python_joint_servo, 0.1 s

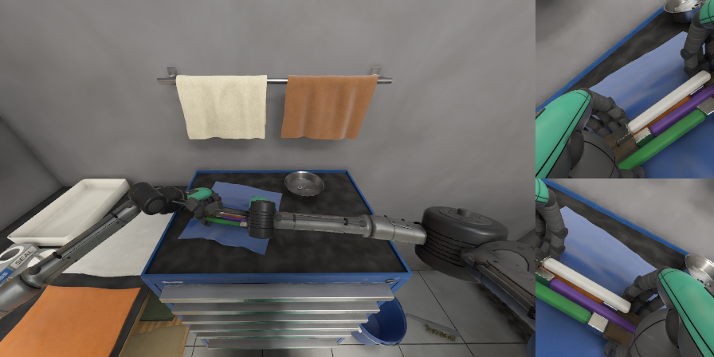R joints 67 24 -88 109 21 -82 98, 462 48 128, 15 18 -97, 98 -12 13, 44, tips 15 18 124, 21 77 126, 4 77 126, -12 72 122, -28 73 109. L joints 23 52 -30 113 50 -55 23, 490 177 129, 6 -21 -98, -94 32 -12, 48, tips 14 -14 124, 21 -77 126, 4 -78 125, -12 -77 122, -28 -80 109. Torso joints 360. Base. Head 0 36. Camera 99 0 579, 79 0 -61, 0 -100 0
right.servo_j([1.166, 0.420, -1.533, 1.902, 0.368, -1.431, 1.713])
right.gripper.move(0.044)
right.move_thumb(0.015, 0.018, 0.124)
right.move_index(0.021, 0.077, 0.126)
right.move_middle(0.004, 0.077, 0.126)
right.move_ring(-0.012, 0.072, 0.122)
right.move_little(-0.028, 0.073, 0.109)
left.servo_j([0.402, 0.909, -0.529, 1.974, 0.881, -0.961, 0.399])
left.gripper.move(0.048)
left.move_thumb(0.014, -0.014, 0.124)
left.move_index(0.021, -0.077, 0.126)
left.move_middle(0.004, -0.078, 0.125)
left.move_ring(-0.012, -0.077, 0.122)
left.move_little(-0.028, -0.080, 0.109)
torso.move(0.360)
base.move(0.000, 0.000, 0.000)
head.move(-0.001, 0.629)

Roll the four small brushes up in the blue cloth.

right.servo_j([1.167, 0.421, -1.537, 1.888, 0.359, -1.417, 1.712])
right.gripper.move(0.042)
right.move_thumb(0.015, 0.019, 0.124)
right.move_middle(0.004, 0.076, 0.126)
right.move_ring(-0.012, 0.071, 0.121)
left.servo_j([0.413, 0.897, -0.535, 1.959, 0.874, -0.957, 0.392])
left.gripper.move(0.047)
left.move_thumb(0.014, -0.015, 0.124)
left.move_ring(-0.012, -0.078, 0.122)
head.move(-0.003, 0.629)
